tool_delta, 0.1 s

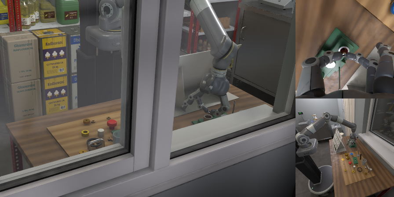R 292 744 1471, -8 100 5, -84 -10 53, 9, tips 0 -19 158, 30 100 174, 0 14 160, -30 100 174. Base. Camera 1641, 2 43 90, 100 -6 0

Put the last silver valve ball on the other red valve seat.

R500499505500500500491t500502499i500500500m500495498r500500500 B500500500
